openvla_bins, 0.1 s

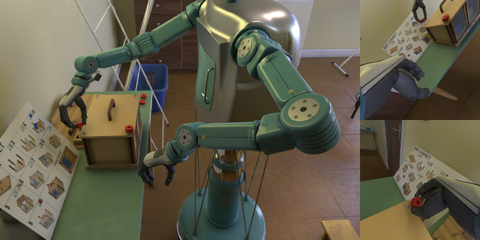R -377 13 1126, 25 93 25, -80 35 -49, 23, tips 15 26 124, 24 65 125, 6 63 126. L -62 179 905, 1 82 57, 97 12 -19, 34, tips 15 -22 124, 24 -71 125, 6 -71 126. Base. Camera 1597, -1 -82 -57

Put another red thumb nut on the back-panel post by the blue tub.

131 130 127 127 131 130 22 128 128 128 128 128 128 128 128 128 128 128 128 128 128 128 88 128 128 128 128 128 128 128 128 128 128 128 128
